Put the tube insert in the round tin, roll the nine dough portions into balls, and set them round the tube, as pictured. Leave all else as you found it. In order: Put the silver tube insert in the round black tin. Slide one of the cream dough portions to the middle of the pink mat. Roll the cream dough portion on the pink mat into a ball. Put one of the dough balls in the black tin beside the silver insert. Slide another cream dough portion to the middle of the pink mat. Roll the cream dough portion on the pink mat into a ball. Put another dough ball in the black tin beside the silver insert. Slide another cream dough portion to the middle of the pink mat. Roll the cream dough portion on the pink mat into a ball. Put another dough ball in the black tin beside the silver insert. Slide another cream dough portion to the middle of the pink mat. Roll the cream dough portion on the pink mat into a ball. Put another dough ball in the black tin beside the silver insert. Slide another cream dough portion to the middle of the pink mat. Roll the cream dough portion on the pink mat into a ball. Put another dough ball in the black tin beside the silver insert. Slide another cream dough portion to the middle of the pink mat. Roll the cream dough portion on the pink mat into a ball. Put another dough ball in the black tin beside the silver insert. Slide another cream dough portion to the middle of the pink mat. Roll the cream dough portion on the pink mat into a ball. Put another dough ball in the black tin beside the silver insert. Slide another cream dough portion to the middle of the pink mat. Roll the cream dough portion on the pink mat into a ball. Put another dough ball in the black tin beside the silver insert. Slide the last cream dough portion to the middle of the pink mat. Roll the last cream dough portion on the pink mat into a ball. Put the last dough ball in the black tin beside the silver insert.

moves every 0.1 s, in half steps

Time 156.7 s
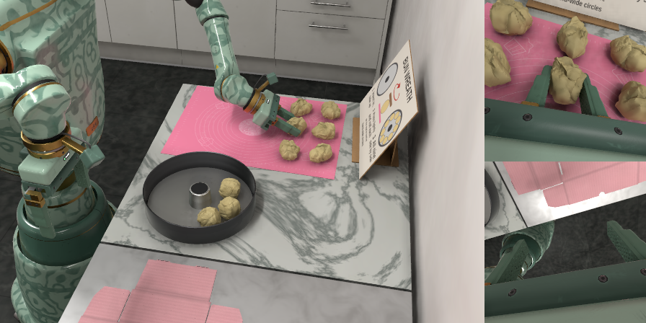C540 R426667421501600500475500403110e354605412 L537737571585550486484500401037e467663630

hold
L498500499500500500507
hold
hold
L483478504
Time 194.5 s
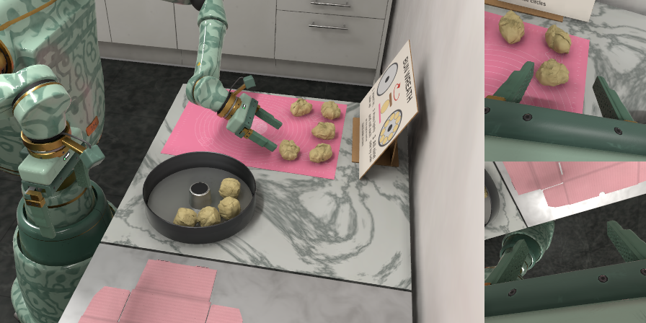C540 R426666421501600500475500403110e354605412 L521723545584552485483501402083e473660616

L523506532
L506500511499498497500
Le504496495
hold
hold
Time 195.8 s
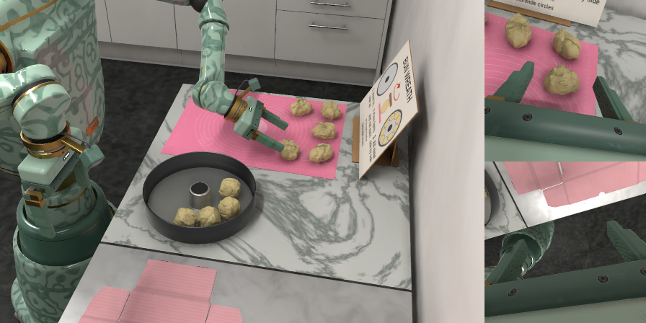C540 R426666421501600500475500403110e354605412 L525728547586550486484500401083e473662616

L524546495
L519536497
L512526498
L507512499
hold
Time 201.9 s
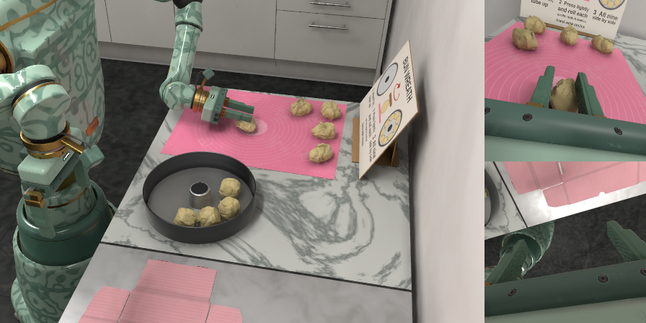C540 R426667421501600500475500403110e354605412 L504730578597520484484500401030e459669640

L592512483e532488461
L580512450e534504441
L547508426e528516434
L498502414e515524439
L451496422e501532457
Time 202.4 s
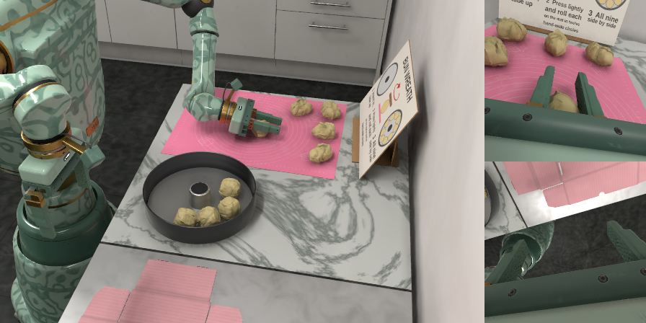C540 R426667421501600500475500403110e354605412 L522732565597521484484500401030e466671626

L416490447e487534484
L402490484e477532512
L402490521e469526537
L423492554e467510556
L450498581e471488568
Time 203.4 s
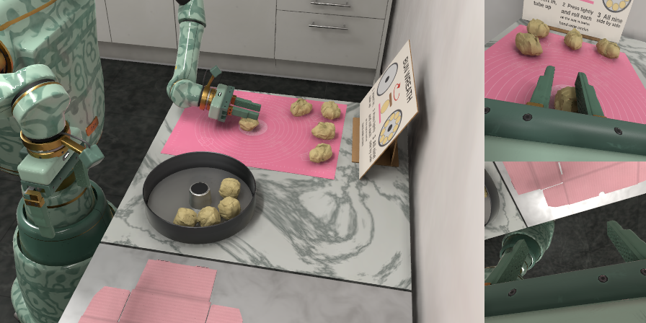C540 R426666421501600500475500403110e354605412 L512730580597520484484500401030e460667640

L580512451e534504441
L547508425e529514432
L509502408e520524432
L465496413e507532449
L429494437e494534473
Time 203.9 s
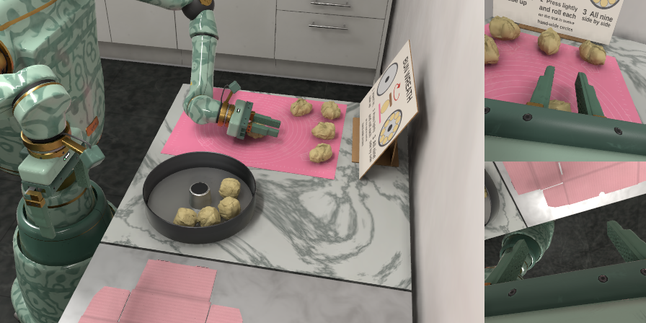C540 R426667421501600500475500403110e354605412 L520731562597521485484500401030e466671624

L408490471e480534500
L399490507e471530527
L412494543e468516549
L435500575e468498565
L477502590e475476568
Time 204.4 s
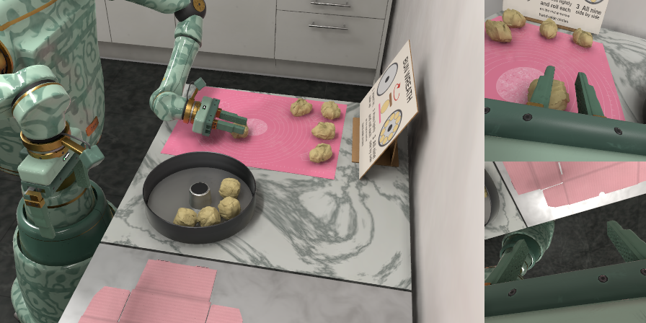C540 R426667421501600500475500403110e354605412 L498729566597521484484501401030e459676632

L523500588e488458558
L559500566e502454536
L579506534e515466506
L575508508e519480486
L553504494e517492481
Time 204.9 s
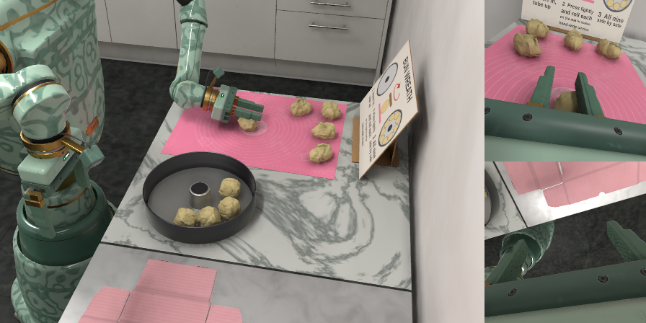C540 R426666421501600500475500403110e354605412 L513730580597520484484500401030e460667639

L528490490
L511468496
L486462487
L452476469
L431490453
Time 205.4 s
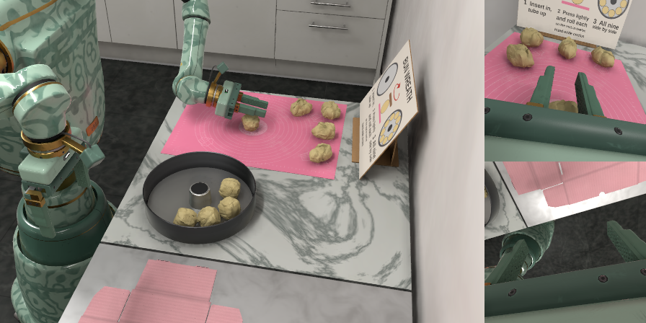C540 R426666421501600500475500403110e354605412 L514725577597521484484500401030e461666639

L426494449e496540474
L442496462
L471498481
hold
hold
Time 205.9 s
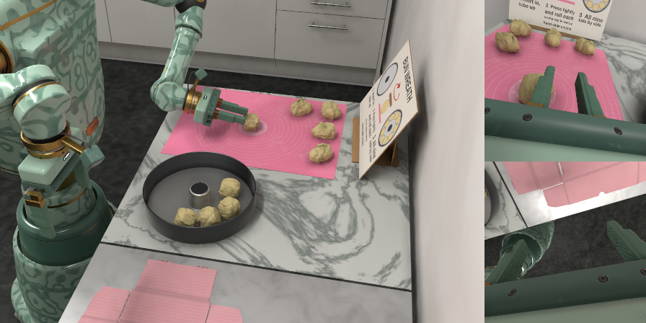C540 R426666421501600500475500403110e354605412 L500724568597521485484500401030e460672635

hold
L513504530
L526510557
L519524543
L507532518
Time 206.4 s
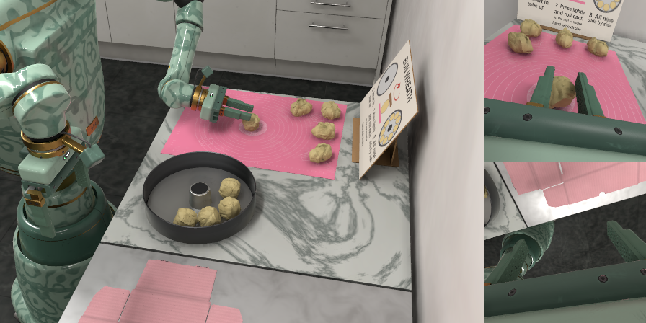C540 R426666421501600500475500403110e354605412 L504727575597521484484500401030e459669639

L508520521
L520502539
L549500547
L578506542
L593510511
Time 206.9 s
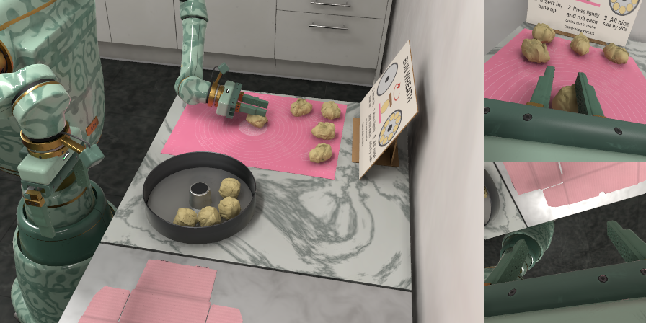C540 R426666421501600500475500403110e354605412 L517730585597520484484500401030e459665642

L591512476
L570514438
L539512414
L491502409
L450492418
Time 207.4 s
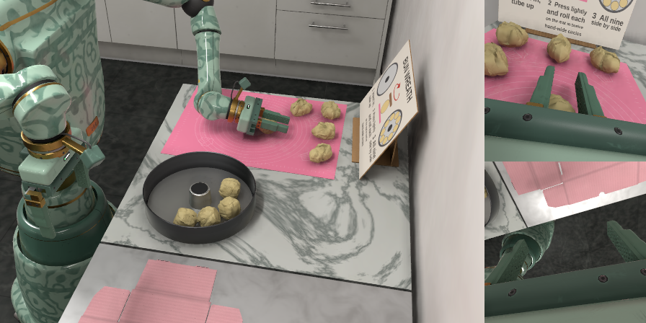C540 R426667421501600500475500403110e354605412 L529732569597521484484500401030e465669628

L418488448e492526488
L403488482e482522512
L404490522e473516538
L419492557e467504558
L452496582e469484567
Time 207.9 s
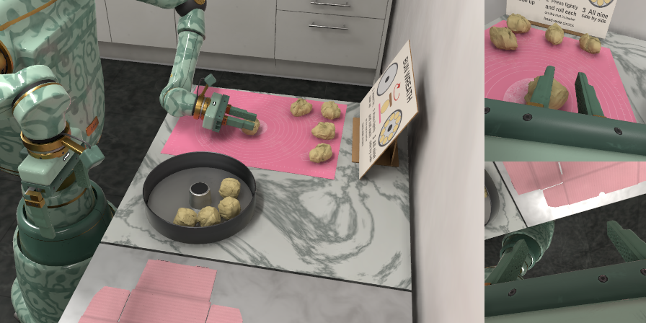C540 R426666421501600500475500403110e354605412 L505729570596521484484500401030e460673633

L493500593e476468566
L539504582e489460545
L575506558e505464519
L593510522e521478487
L593512485e533494460
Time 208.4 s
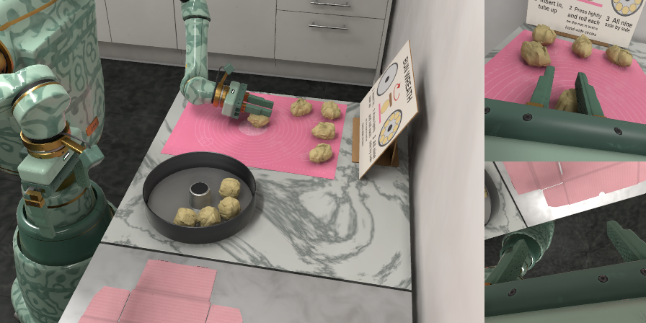C540 R426666421501600500475500403110e354605412 L521730584597520484484500401030e459665642

L577510448e535508439
L551510422e531520428
L506504409e521524435
L463496413e510528452
L427490436e495528481
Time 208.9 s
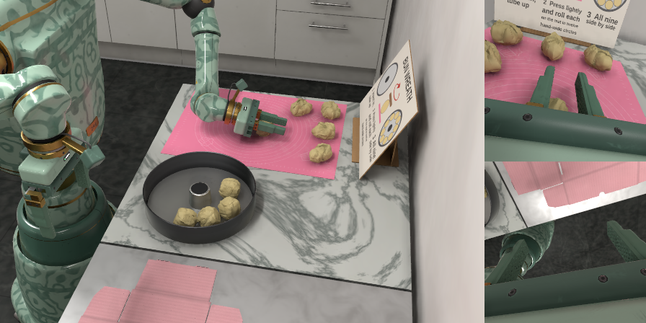C540 R426667421501600500475500403110e354605412 L525731564597521484484500401030e466670626

L404490470e482528506
L402490510e473522532
L411490545e466510553
L443494573e468492565
L479500591e474474567
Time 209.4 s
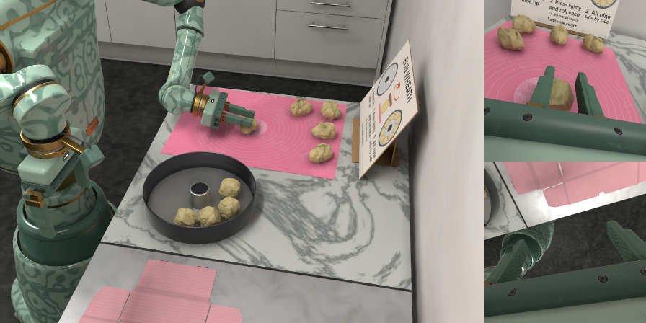C540 R426667421501600500475500403110e354605412 L504729573597521484484500401030e459672636

L524504586e484462552
L562502568e499460528
L588506533e517472496
L597512498e529490469
L585510458e534504445
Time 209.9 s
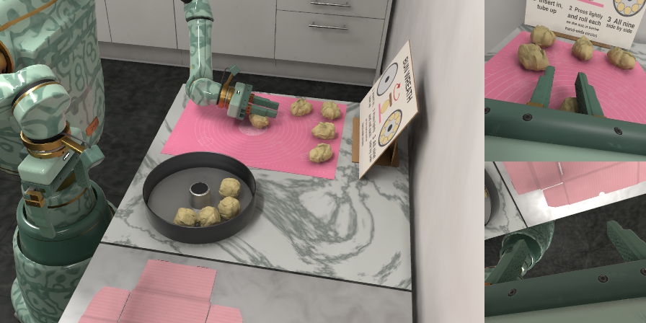C540 R426667421501600500475500403110e354605412 L524731583597520484484500401030e461665640

L561508428e534514432
L518504412e524522434
L477498412e512526446
L441494435e498526473
L422492463e488526497
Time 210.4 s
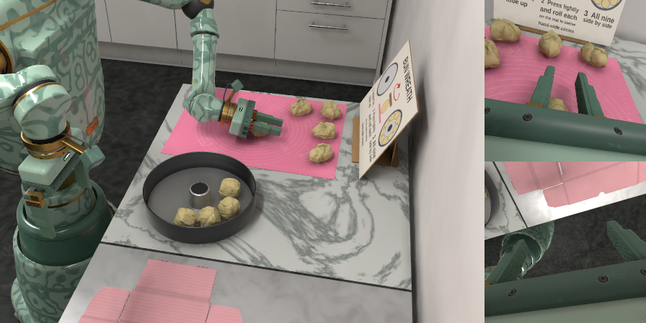C540 R426667421501600500475500403110e354605412 L521730563597521484484500401030e466670626

L432494486e487520510
L454492502
L477476503
L484462502
L454468496
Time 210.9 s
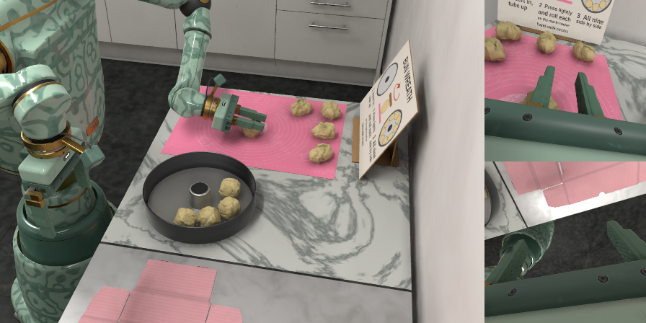C540 R426666421501600500475500403110e354605412 L511725563597521484484500401030e464671630

L423486493
L441496495
hold
hold
hold
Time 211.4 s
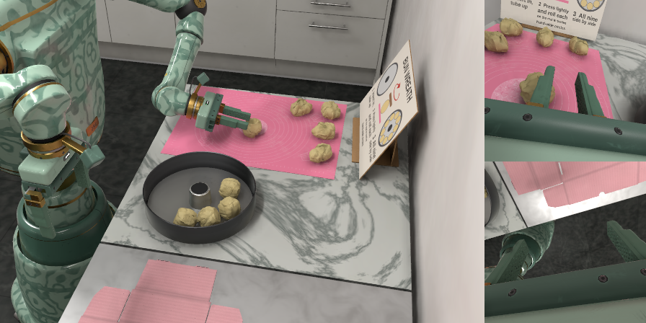C540 R426667421501600500475500403110e354605412 L502724562597521484484500401030e460675631

L530506511e512484498
L561514520e519472497
L575518523e516472498
L570520524e512478497
L539526515e507496490
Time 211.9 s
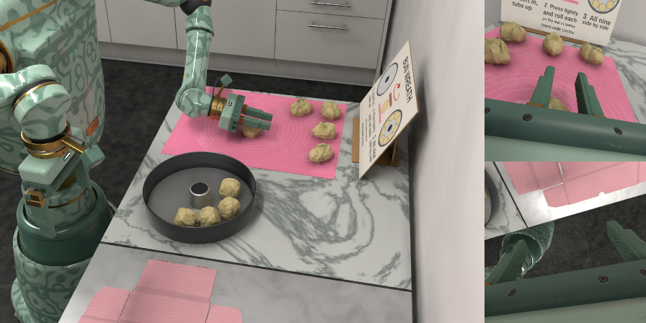C540 R426666421501600500475500403110e354605412 L518728567597520485484500401030e464670630

L508532501
L492516479
L478498460
L447490451
L417492460
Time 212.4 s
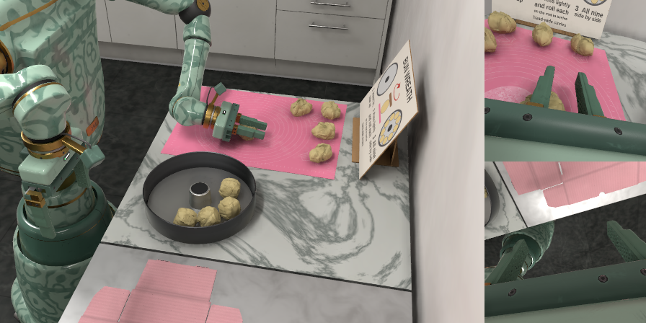C540 R426667421501600500475500403110e354605412 L513730560597521484484500401030e463675626

L404490491e475532509
L405492529e469522532
L427498564e467504558
L460502589e472482571
L511502592e486458564
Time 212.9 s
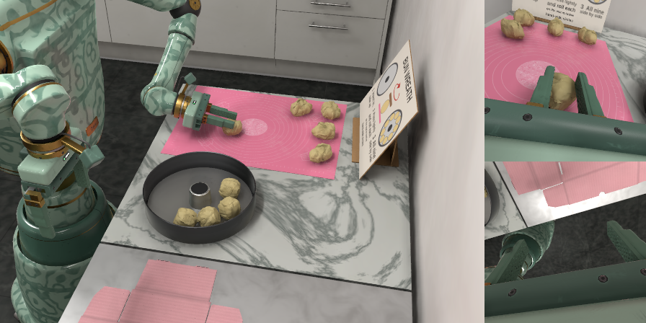C540 R426667421501600500475500403110e354605412 L493729572596521484484500401030e456677636

L553500579e499446548
L584504549e514454517
L597508513e525472487
L591510469e533492458
L574510438e536508437
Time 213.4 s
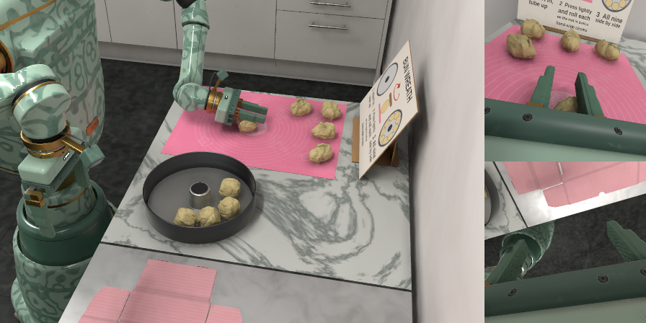C540 R426666421501600500475500403110e354605412 L516730576597520484484500401030e460668637

L532506414e529522432
L490500407e517532435
L445494424e499536456
L414490452e484538482
L400490490e473536512
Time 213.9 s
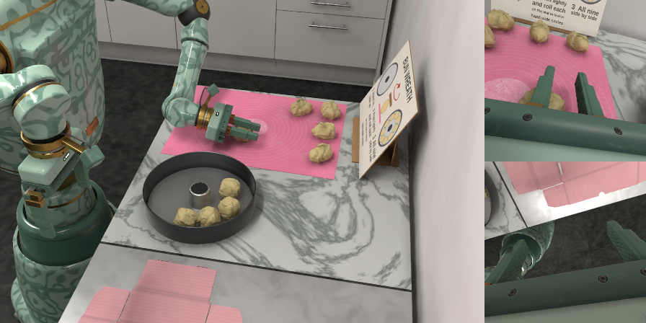C540 R426667421501600500475500403110e354605412 L505730557597521484484500401030e463676624

L402492526e465526535
L425496564e465506557
L456500588e470484570
L506502594e484460567
L550500582e498446551
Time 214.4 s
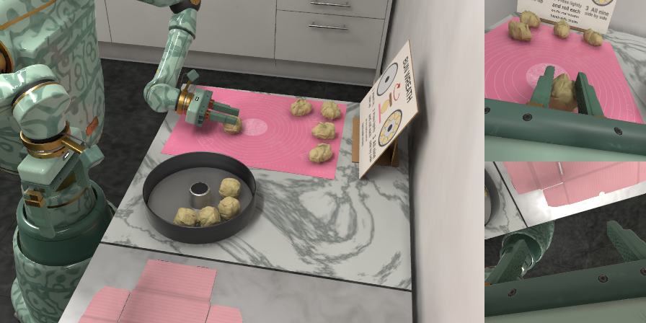C540 R426666421501600500475500403110e354605412 L496729576597521484484500401030e456675639

L581502550e513454521
L596508515e526470489
L593510475e535490458
L575510441e535506439
L535506417e527520431
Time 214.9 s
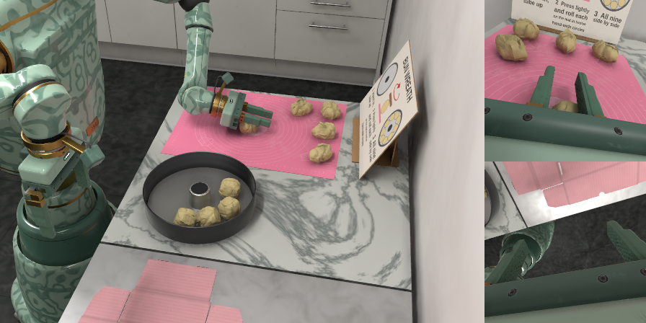C540 R426666421501600500475500403110e354605412 L517731574597520484484500401030e463669634

L494500406e518530434
L450494420e500536454
L416492447e484540480
L401490488e475536509
L401490523e468528534
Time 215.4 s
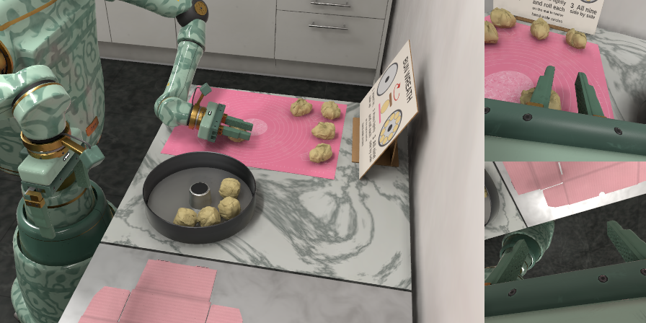C540 R426667421501600500475500403110e354605412 L501729559596521484484500401030e462678625

L422496560e465510557
L455502585e468486569
L502500592e483462565
L546498581e498448551
L575502549e512454523
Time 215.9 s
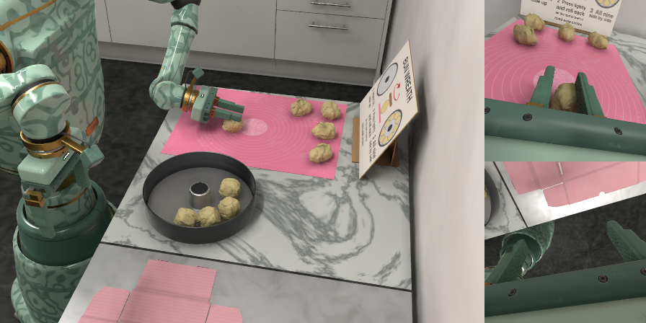C540 R426666421501600500475500403110e354605412 L500729579597520484484500401030e456672641

L584506518e522470494
L567506496e521486481
L541502489
L517482490
L499466493
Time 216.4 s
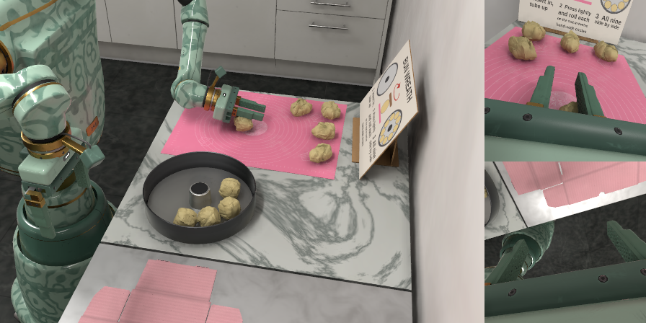C540 R426667421501600500475500403110e354605412 L512728578597521484484500401030e461667639

L467470480
L439484461
L423492452e494540478
L426494453
L456496470
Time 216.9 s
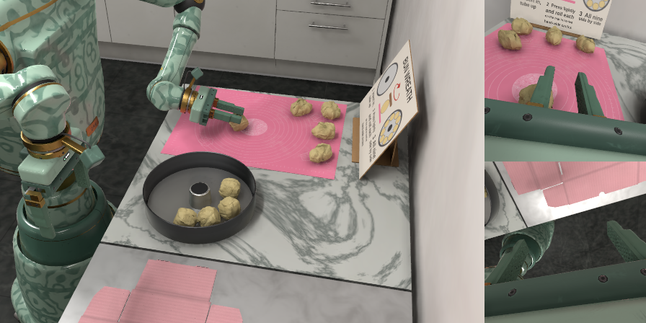C540 R426667421501600500475500403110e354605412 L496724567596521484484500401030e459673636

hold
L498500499
hold
L499500506
L499504532
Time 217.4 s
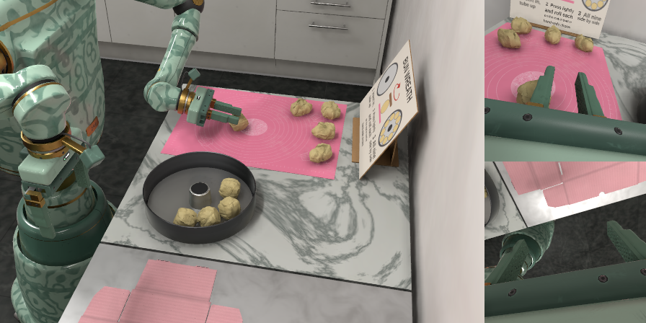C540 R426667421501600500475500403110e354605412 L496724568597521484484500401030e458675635

L500510556
L500522546
L501530522
L508518521
L519502536e501474518
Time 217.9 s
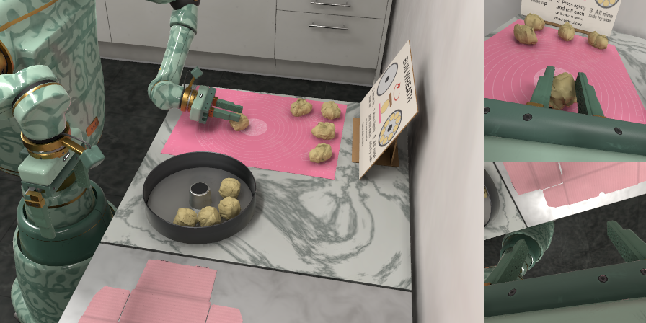C540 R426667421501600500475500403110e354605412 L497729578597520484484500401030e456672641

L547500548e506462522
L576504541e503470519
L592510513
L592512478
L571512441
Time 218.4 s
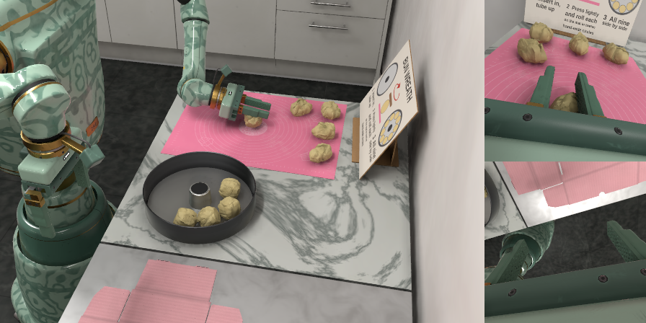C540 R426666421501600500475500403110e354605412 L518730581597520484484500401030e459667641

L542512416
L495504409e520528437
L453492417e507528453
L420488444e491532481
L403490478e478534506
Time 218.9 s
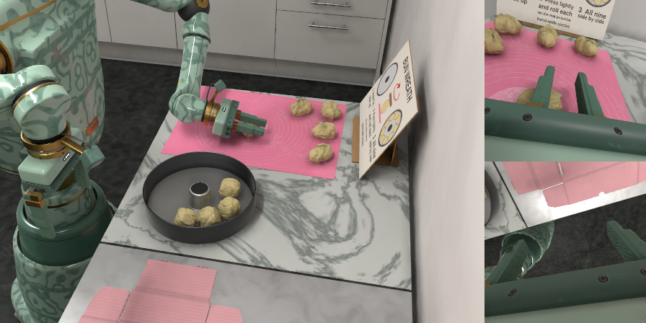C540 R426667421501600500475500403110e354605412 L510730562597521485484500401030e463674628

L403492517e469524532
L417490552e465508552
L449494578e468484565
L487500592e476464566
L533504581
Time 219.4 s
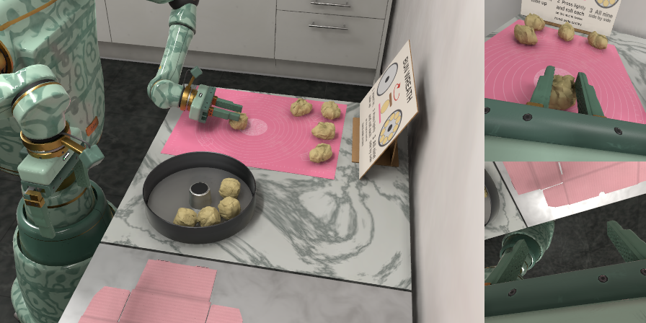C540 R426666421501600500475500403110e354605412 L497728580597521484484500401030e455673642

L570504560
L590508528
L595510493e530486470
L579510453e539502445
L556510426e537516433
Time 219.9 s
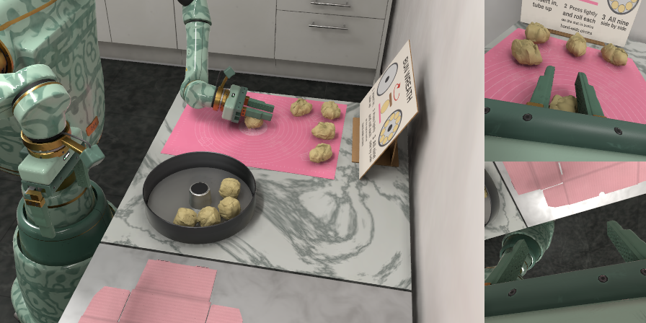C540 R426667421501600500475500403110e354605412 L520731578597520484484500401030e460667639

L512504416e524524439
L476496420e512526453
L461494444
L465494470
L479478489
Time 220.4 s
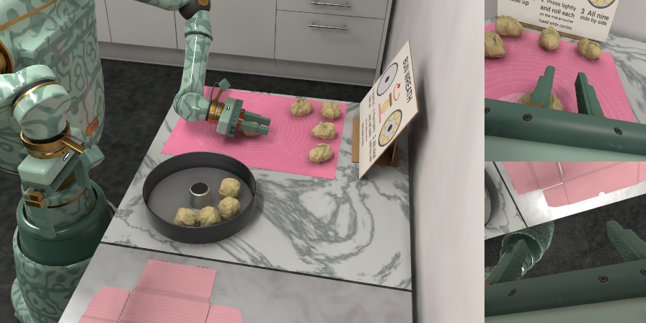C540 R426667421501600500475500403110e354605412 L515729564597521485484500401030e463673628

L486466496
L467472497
L439486496
L426492495e482524506
L431492494e484524502
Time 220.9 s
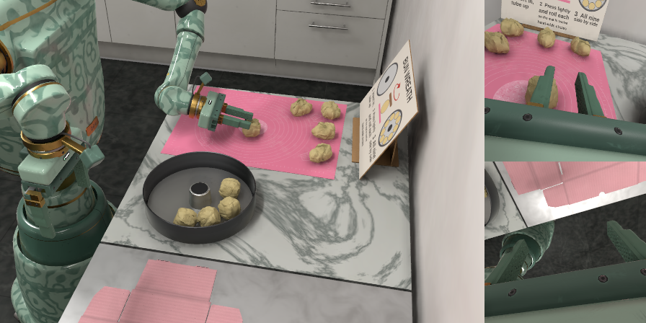C540 R426666421501600500475500403110e354605412 L502724562596521484484500401030e461674632

L458496497
L486498498
hold
hold
L527504524
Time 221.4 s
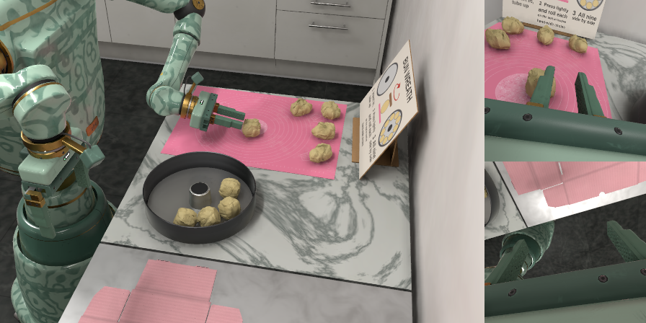C540 R426667421501600500475500403110e354605412 L499724562597521484484500401030e459677632

L548510545
L536522533
L515528515
L508516521
L518500538
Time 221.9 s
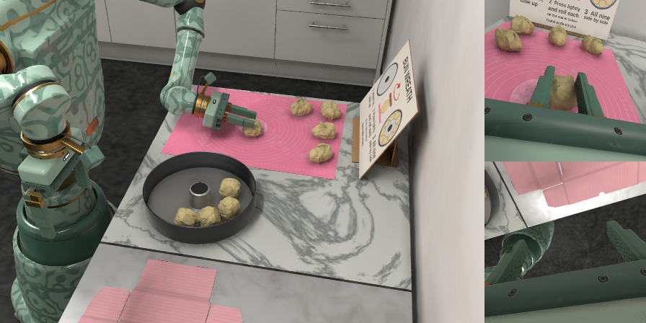C540 R426667421501600500475500403110e354605412 L506729570597520484484500401030e459673635

L549498549e507464520
L577506544e517462507
L593510511e524478480
L591510476e530494454
L569512440e531510433
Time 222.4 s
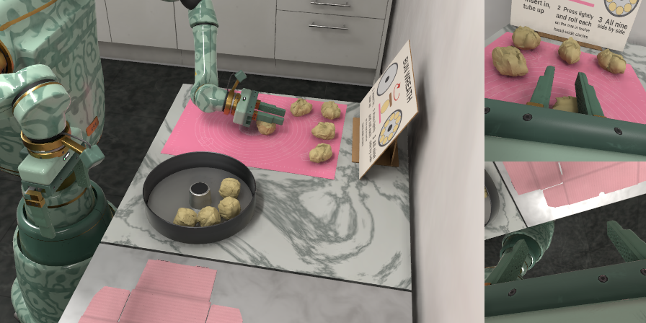C540 R426667421501600500475500403110e354605412 L528730574597520484484500401030e464667633

L538512416e526522424
L494502408e514526436
L451492416e501526457
L419488446e491526485
L401488482e481528514
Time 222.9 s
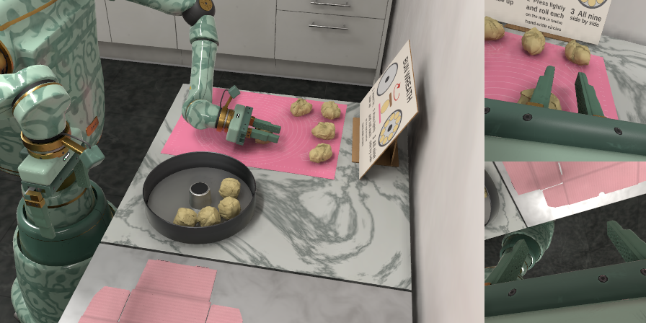C540 R426667421501600500475500403110e354605412 L519729555597521484484500401030e467673620

L404490522e474522541
L419490552e469508558
L453494580e473488569
L490498594e479470569
L535504580e492462549
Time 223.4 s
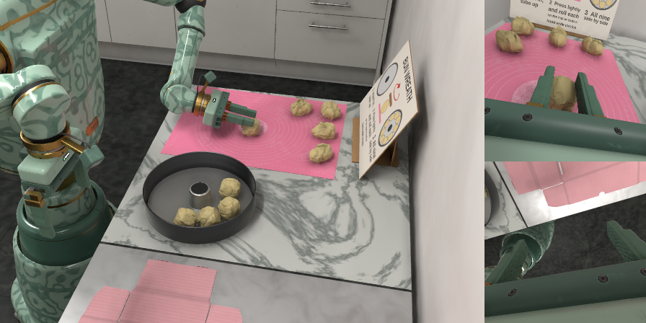C540 R426666421501600500475500403110e354605412 L507728573597521484484500401030e460672635

L573506559e506462522
L590508523e519474491
L594510488e527488462
L580510450e531504437
L553508422e530516426
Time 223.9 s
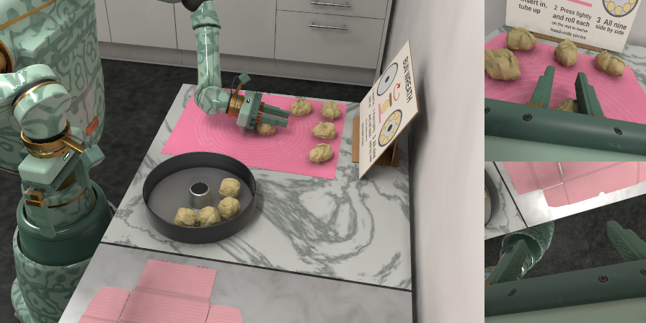C540 R426666421501600500475500403110e354605412 L528730573597520484484500401030e465667630

L508504410e518524432
L466496412e507526449
L429490437e495528476
L408490467e484530502
L403490508e476524531
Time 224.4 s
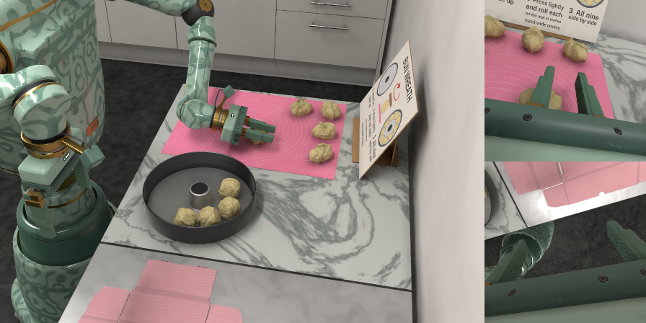C540 R426666421501600500475500403110e354605412 L516729555596521484484500401030e466673621

L410490542e471514553
L438494574e471496568
L474500591e476478572
L521502587e486464557
L562502570e500458535
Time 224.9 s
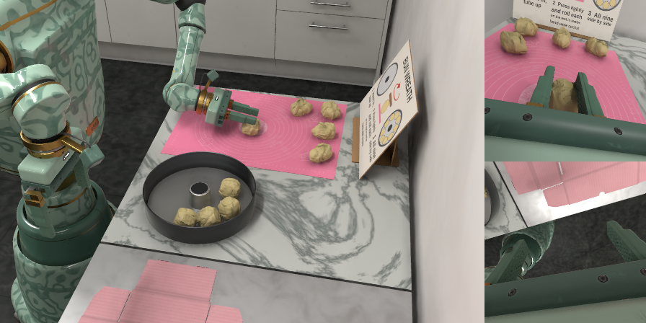C540 R426666421501600500475500403110e354605412 L509728575597521484484500401030e460670637

L586506537e514468502
L593510501e525484472
L581508463e531498448
L558508440
L529508443
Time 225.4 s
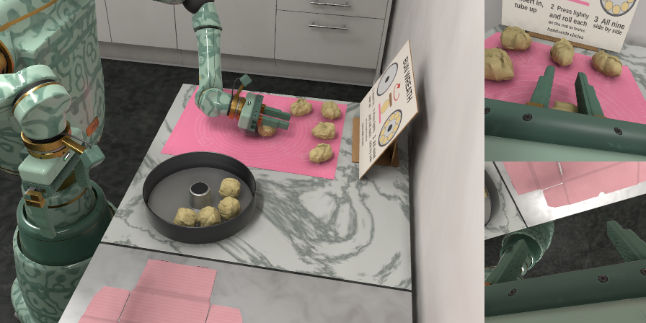C540 R426667421501600500475500403110e354605412 L529730571597520484484500401030e466667629

L507504457
L499482478
L491464490
L460468487
L428482480e492510509
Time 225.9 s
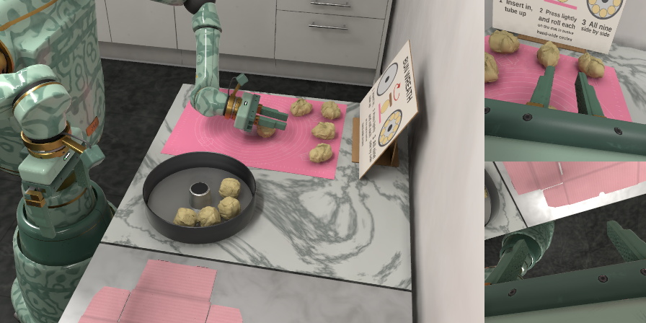C540 R426666421501600500475500403110e354605412 L525725563597521484484500401030e467667627

L413488476e488524503
L415492475e485530500
L448494484
L481498494
hold
